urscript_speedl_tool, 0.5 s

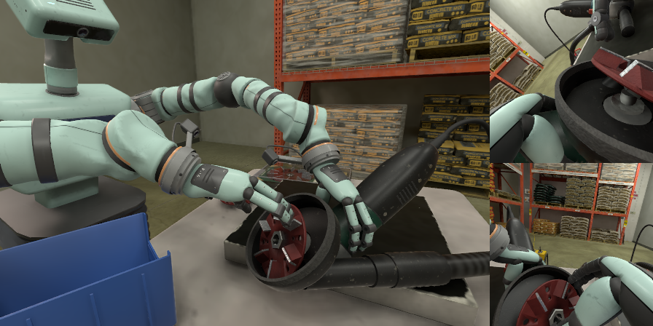R 24 164 325, 58 73 36, 68 -20 -70, 66, tips 13 -1 105, 17 76 106, 4 77 105. L 142 227 356, 1 99 -10, -46 10 88, 56, tips -1 -6 103, 20 -73 105, 5 -76 105. Camera 1066, -1 27 96, 100 3 0

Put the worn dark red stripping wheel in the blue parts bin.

speedl(in_tool([0.021, 0.014, 0.003, 0.32, -0.29, -0.52]), a=5) # right
rq_move(141) # right
set_thumb([0.001, 0.028, 0.000]) # right
set_index([0.000, -0.014, -0.001]) # right
set_middle([0.000, -0.012, -0.001]) # right
speedl(in_tool([0.000, 0.000, -0.001, 0.00, 0.00, 0.00]), a=5) # left
rq_move(126) # left
set_thumb([0.000, 0.000, 0.000]) # left
set_index([0.000, 0.000, 0.000]) # left
set_middle([0.000, 0.000, 0.000]) # left
